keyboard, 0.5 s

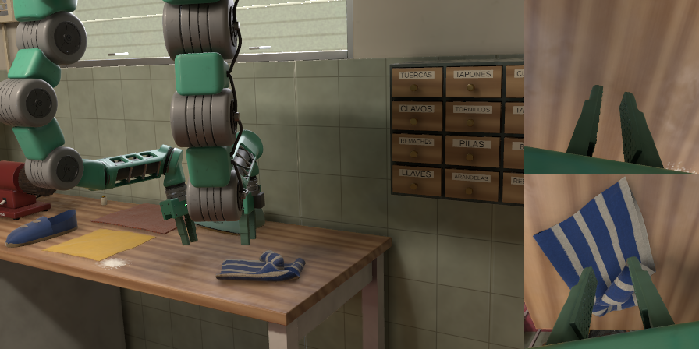R -59 501 1574, 0 100 0, 31 0 95, 39. L -228 546 1715, 20 97 -13, -58 0 -82, 22. Base. Camera 579, -1 20 98, 100 5 0

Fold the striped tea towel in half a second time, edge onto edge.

R> d19 f2 s1 e21 z9 L> d30 r3 w13 i1 e15 j2 z55
